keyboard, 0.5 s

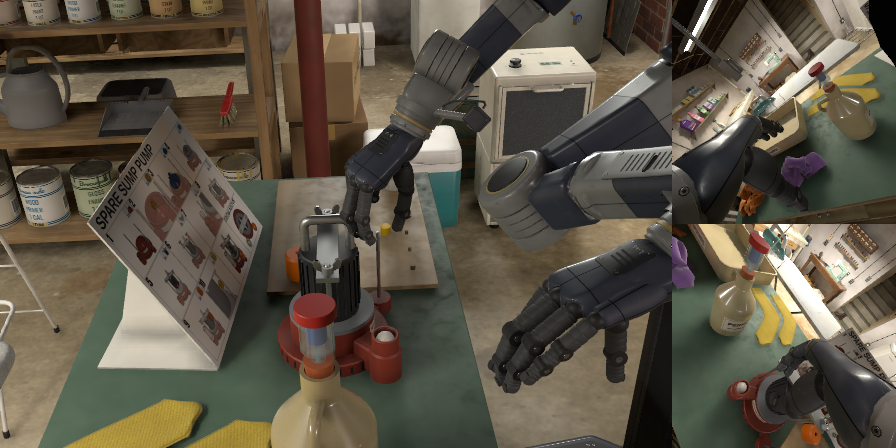R 37 547 903, 0 100 0, -86 0 -50, 34, tips 15 22 124, 23 71 126, 6 71 126, -10 40 66, -21 39 60. L 180 478 532, -24 96 -13, 95 26 17, 96, tips 15 12 123, 21 -106 124, 4 -106 125, -13 -107 122, -28 -104 102. Base. Camera 789, -2 51 86, 100 5 0

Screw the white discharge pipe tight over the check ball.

R> d9 r10 w113 q16 z26 thumb 0 -9 0 index 0 9 0 middle 0 9 0 L> w1
